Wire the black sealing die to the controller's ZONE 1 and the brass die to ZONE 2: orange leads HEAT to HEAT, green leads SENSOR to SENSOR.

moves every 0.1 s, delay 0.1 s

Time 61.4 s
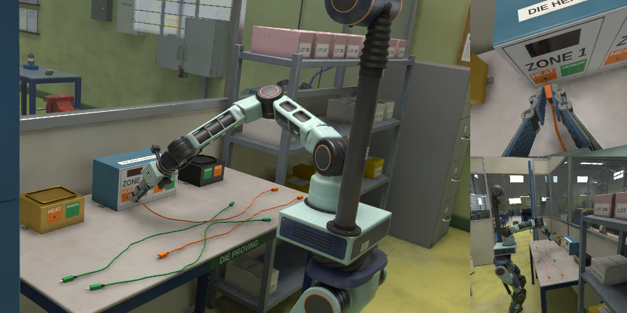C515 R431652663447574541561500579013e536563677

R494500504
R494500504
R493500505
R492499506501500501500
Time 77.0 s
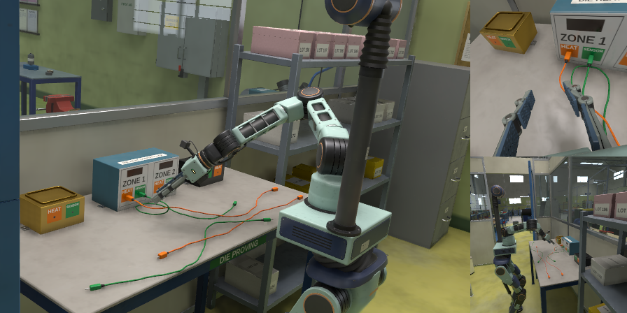C515 R454644646430571504505500600060e572562689

R514502468500482499500
R514502468500483499500
R514501467500482499500
R513501467500482499500
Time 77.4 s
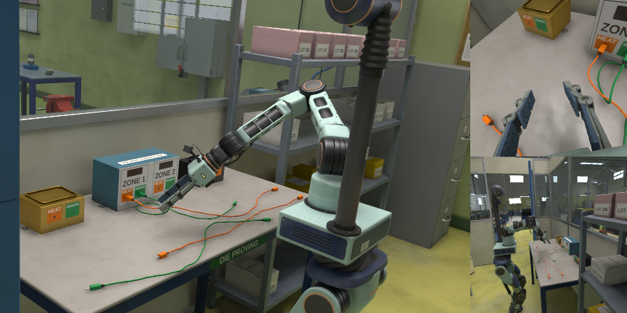C515 R460644632432572485479499598060e573555687

R513502468500482499500
R513502467500482499500
R514501467500482499500
R515501467500483499500
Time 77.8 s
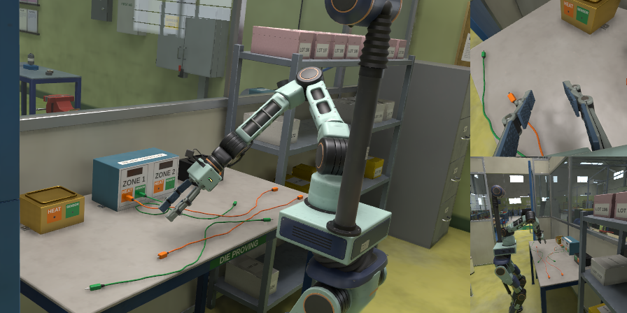C515 R466645617439573468453500588060e568545682

R515502467500482499500
R513503468501482499500
R507507468501483499500
R501511469500484499500
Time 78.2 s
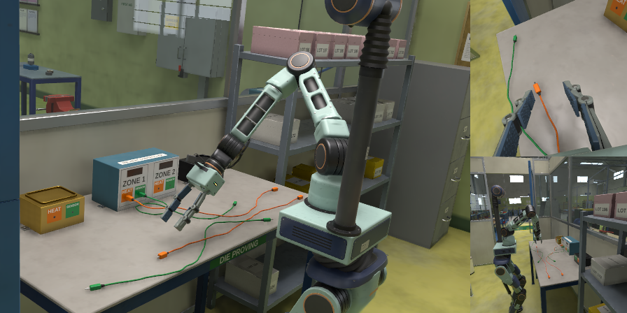C515 R471646603451574454431499572060e558533672

R495512476500488499500
R494511483501491499500
R496507491
hold
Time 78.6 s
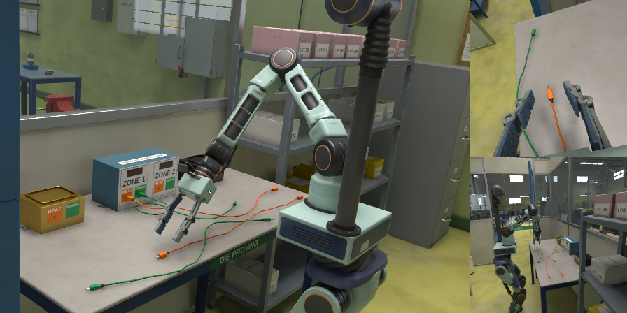C515 R469651593460574446420500560060e543531663

R500500501500500500500
hold
hold
R500507498500500500476
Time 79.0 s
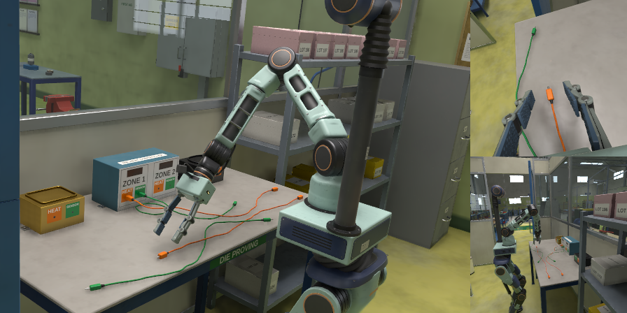C515 R468651593460574446420500559060e541531662

R500514496
R499520496500499500500
R499522496
R499519496
